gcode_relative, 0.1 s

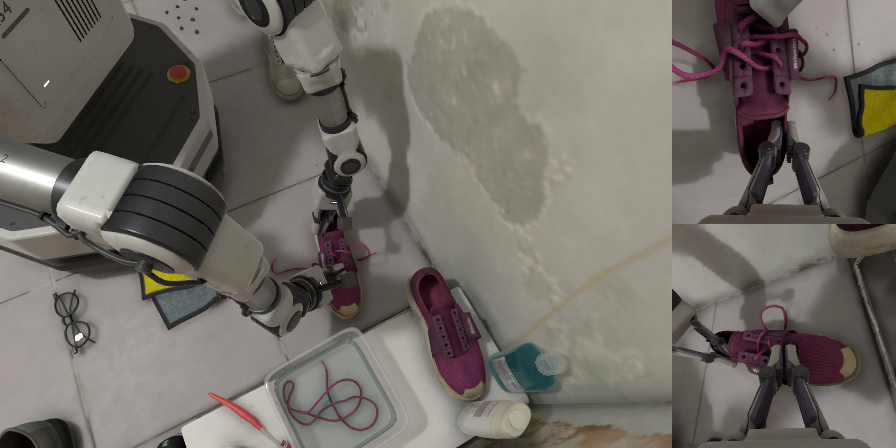R 611 -93 94, 31 66 -69, 65 -67 -35, 3. L 537 5 63, -11 -35 -93, -86 -44 26, 4. Camera 648 -360 947, -8 40 -91, 95 32 5

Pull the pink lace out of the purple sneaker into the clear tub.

T1 G91 G1 X0.0 Y0.0 Z0.0 A0.0 B0.0 C0.0 S5.9
T2 G91 G1 X0.0 Y0.0 Z0.0 A0.0 B0.0 C0.0 S0.4
